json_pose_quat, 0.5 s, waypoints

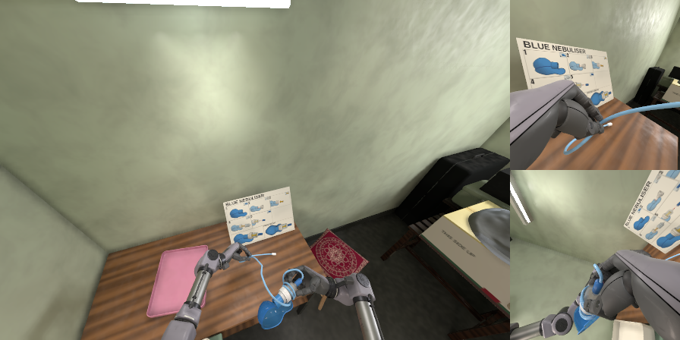R 448 -102 362, -57 74 36, 77 63 -9, 26, tips 15 25 125, 22 65 125, 5 68 126, -12 43 56, -28 40 51. L 611 81 168, 4 -75 -66, -99 4 -10, 0, tips 14 -37 126, 21 -53 126, 5 -51 127, -12 -43 56, -28 -40 51. Base. Head 6 40. Camera 245 9 1028, 76 8 -64, 10 -99 0
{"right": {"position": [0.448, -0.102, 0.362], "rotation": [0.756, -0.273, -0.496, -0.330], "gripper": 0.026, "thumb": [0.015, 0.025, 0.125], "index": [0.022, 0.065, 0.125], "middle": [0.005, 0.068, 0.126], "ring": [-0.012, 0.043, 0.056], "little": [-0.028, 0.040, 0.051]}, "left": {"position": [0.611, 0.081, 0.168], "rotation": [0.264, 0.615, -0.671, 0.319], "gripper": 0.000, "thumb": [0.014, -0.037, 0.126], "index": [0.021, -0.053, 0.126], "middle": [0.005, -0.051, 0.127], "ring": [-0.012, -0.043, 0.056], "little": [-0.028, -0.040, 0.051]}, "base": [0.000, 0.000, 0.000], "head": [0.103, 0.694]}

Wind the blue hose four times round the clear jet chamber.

{"right": {"position": [0.428, -0.084, 0.324], "rotation": [0.764, -0.294, -0.500, -0.284], "gripper": 0.012, "thumb": [0.019, 0.062, 0.111], "index": [0.021, 0.048, 0.119], "middle": [0.005, 0.049, 0.118], "little": [-0.027, 0.040, 0.051]}, "left": {"position": [0.603, 0.108, 0.146], "rotation": [0.236, 0.626, -0.685, 0.288], "thumb": [0.016, -0.055, 0.120], "index": [0.020, -0.045, 0.123], "middle": [0.005, -0.043, 0.123], "little": [-0.027, -0.039, 0.051]}, "head": [0.101, 0.694]}
